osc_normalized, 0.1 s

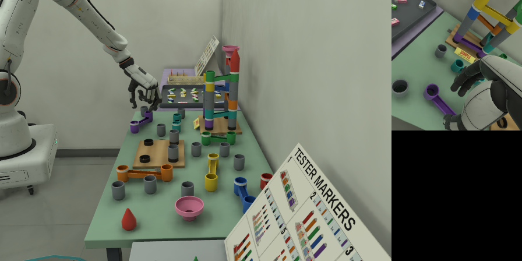R 520 414 97, -13 10 -99, 95 -28 -15, 53, tips 22 29 177, 34 104 178, 9 104 178, -14 57 94, -31 56 85. Base. Camera 359 -988 556, 26 89 -38, 96 -28 0

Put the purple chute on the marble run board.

[-0.012, -0.013, -0.009, -0.026, -0.030, -0.078, 0.22, 0.000, 0.000, 0.000, 0.000, 0.000, 0.000, 0.000, 0.000, 0.000, 0.000, 0.000, 0.000, 0.000, 0.000, 0.000, 0.000, 0.000, 0.000]
